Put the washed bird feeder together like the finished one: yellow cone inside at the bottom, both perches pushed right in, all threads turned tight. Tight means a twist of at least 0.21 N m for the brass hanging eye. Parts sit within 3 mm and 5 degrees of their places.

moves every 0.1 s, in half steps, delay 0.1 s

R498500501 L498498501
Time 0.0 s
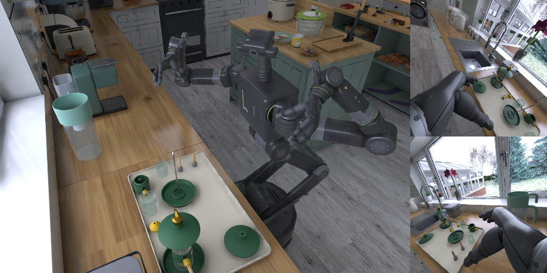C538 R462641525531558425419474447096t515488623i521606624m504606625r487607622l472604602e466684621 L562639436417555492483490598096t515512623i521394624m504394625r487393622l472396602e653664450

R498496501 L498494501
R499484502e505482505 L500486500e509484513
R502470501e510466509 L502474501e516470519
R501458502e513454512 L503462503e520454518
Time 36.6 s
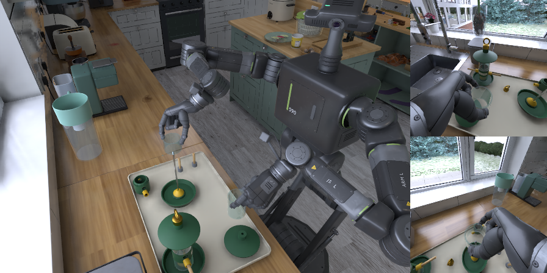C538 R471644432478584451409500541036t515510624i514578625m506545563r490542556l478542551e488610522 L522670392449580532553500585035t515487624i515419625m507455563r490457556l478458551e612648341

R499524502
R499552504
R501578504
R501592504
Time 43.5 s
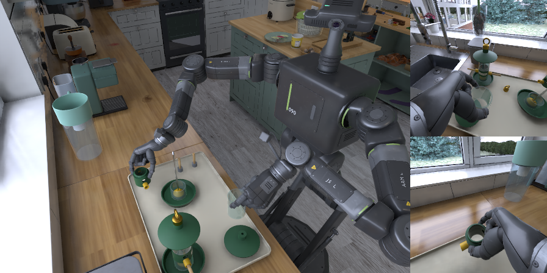C538 R437689441483582445405500530036t515511624i515580625m506544567r490540560l479540553e488632533 L522670392449580532553500585034t515486624i515419625m507455563r490457556l478458551e612648341

R556400509500502500500e504452524
R558402509500502500500e507448520
R558402509500502500500m500501498r500501499l500501499 Lt500482497
R557404511
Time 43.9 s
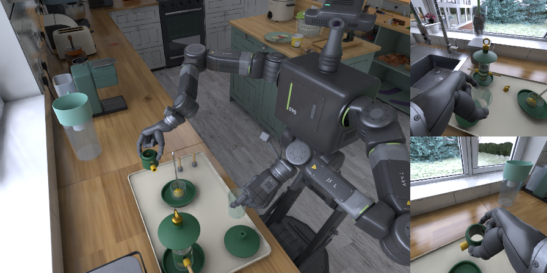C538 R448669443481582445405500532036t515511624i515580625m506544564r490541557l478541552e489622538 L522670392449580532553500585034t515486624i515419625m507455563r490457556l478458551e612648341

R556400509500502500500
R559400505500504500500r500501499
R561406496
R561428473501502498500
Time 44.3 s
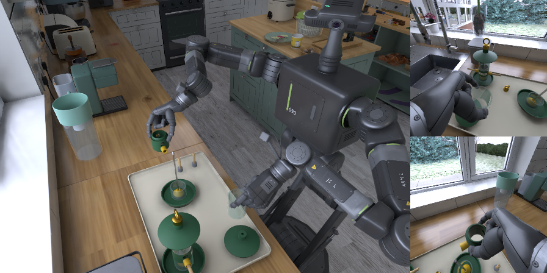C538 R460649444480582446406499534036t515511624i515580625m506545563r490542556l478542551e491613541 L522670392449580532553500585034t514486624i515419625m507455563r490457556l478458551e612648341

R556452451501504498500
R543482441
R526502447
R512508470 Lt503482497
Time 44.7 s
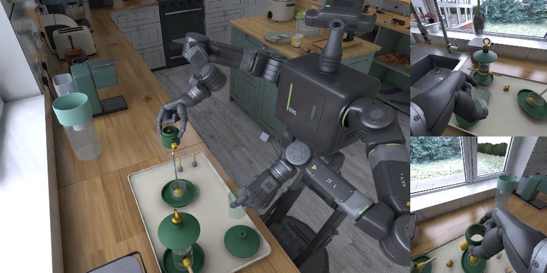C538 R470641435480582446407500535036t515511624i515580625m506545563r490543556l478542551e490606530 L522670392449580532553500585034t514486624i515419625m507455563r490457556l478458551e612648341

hold
hold
hold
hold
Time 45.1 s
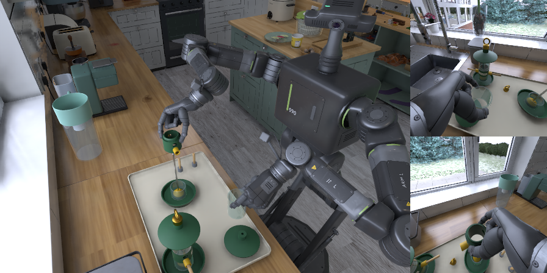C538 R471642432480582446407500536036t515511624i515580625m506545563r490543556l478542551e489607526 L522670392449580532553500585034t515486624i515419625m507455563r490457556l478458551e612648341

R502498501
R502502501
R500524500e498504499
R500552500
R500578500
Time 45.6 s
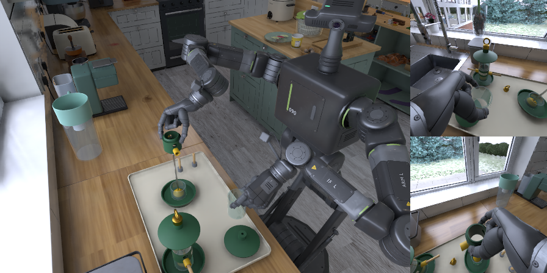C538 R471644432480582446406500535036t515511624i515580625m506545563r490543556l478542551e489607526 L522670392449580532553500585034t515486624i515419625m507455563r490457556l478458551e612648341

R502596501
R502604501
R503606503
R503602503498500501500
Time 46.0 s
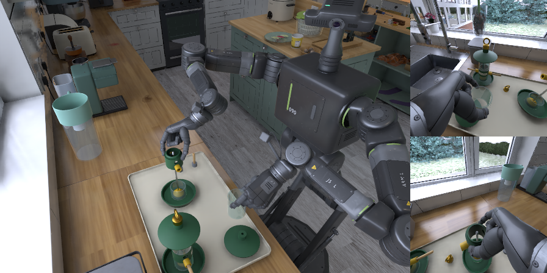C538 R470664431480582446406500535036t515511624i515580625m506545563r490543556l478542551e487616524 L522670392449580532553500585034t515486624i515419625m507455563r490457556l478458551e612648341

R503596503
R501578502t500519498
R501556502
R501538502
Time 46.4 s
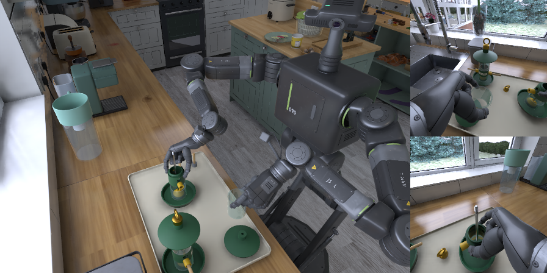C538 R470684432480581445406500535036t515511624i515580625m506545563r490543556l478542551e487628523 L522670392449580532553500585034t515486624i515419625m507455563r490457556l478458551e612648341

R502524501
R502512501
hold
R501500502
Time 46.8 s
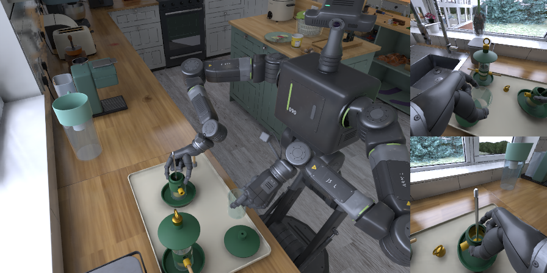C538 R470690431479581445406500535036t514511624i515580625m506545563r490543556l478542551e487631522 L522670392449580532553500585034t515486624i515419625m507455563r490457556l478458551e612648341

hold
Lt500482497
Rt500509499i501491499
R501498502t499500500i500500501
Rt500499500i500501500
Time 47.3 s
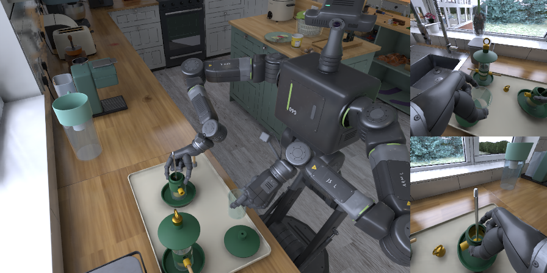C538 R470690432480581445406500535037t514511624i515580625m506545563r490543556l478542551e487631522 L522670392449580532553500585034t514486624i515419625m507455563r490457556l478458551e612648341

Rt500499500i500501500
Rt500498500i500501500 L491488510
Rt500497500i500502500 L475474524
Rt500493500i500508500m500499504r500500503l501498502 L454456540
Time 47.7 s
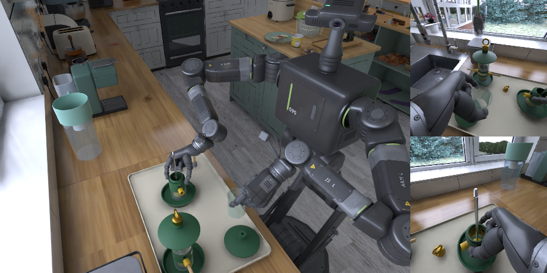C538 R471690432479581446406500535040t514509624i515583625m506545563r490543556l478542551e487631522 L521669393449580532553500585034t514486624i515419625m507455563r490457556l478458551e610648341

Rt500495500i500506500m500499506r500499504l500499503 L438444554
R502484507t501497500m500500506r500498507l501498506e499484504 L428436560e382474539
R507458514t501500500m500500506l500500504 L428434562e386464546
R507440537m500500506r500500504l500500502 L428430562t503482497e393460554
